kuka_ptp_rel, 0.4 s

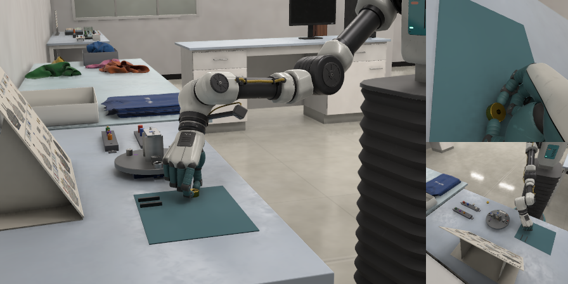R joints 51 -12 47 18 -69 -46, 654 -33 2, 0 0 -100, 64 77 0, 10, tips 18 28 107, 18 64 108, 6 43 74, -10 40 66, -21 39 59. Torso joints 327. Base. Camera 1051 1013 407, -38 -89 -25, -92 40 -2

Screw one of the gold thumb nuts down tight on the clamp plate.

GRIP(0.0)
SET_thumb({thumb_x 0.8, thumb_y 7.5, thumb_z -3.3})
SET_index({index_x 0.8, index_y -5.9, index_z -2.3})
SET_middle({middle_x 0.1, middle_y 0.0, middle_z -4.4})
SET_ring({ring_x 0.0, ring_y 0.0, ring_z -4.2})
SET_little({little_x 1.0, little_y 0.8, little_z -4.3})
